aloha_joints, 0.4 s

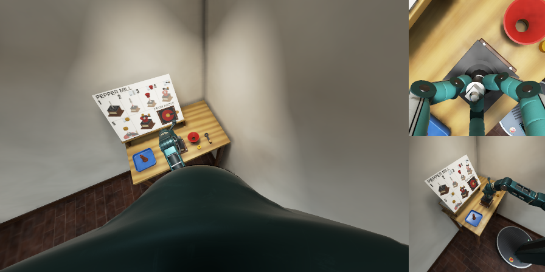R joints -24 5 99 -5 -49 168, 513 153 124, 33 -9 -94, -81 -54 -23, 15, tips 0 -16 152, 15 8 152, -12 7 152. Torso joints 836. Base. Camera 97 -6 874, 50 -4 -87, -8 -100 0
[-0.423, 0.092, 1.726, -0.081, -0.857, 2.933, 0.10, 0.000, -0.016, 0.152, 0.015, 0.008, 0.152, -0.012, 0.007, 0.152, 0.836, 0.000, 0.000, 0.000]

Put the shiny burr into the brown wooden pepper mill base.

[-0.424, 0.088, 1.703, -0.084, -0.828, 2.936, 0.00, 0.001, -0.006, 0.146, -0.002, -0.005, 0.140, 0.000, 0.006, 0.146, 0.836, 0.000, 0.000, 0.000]
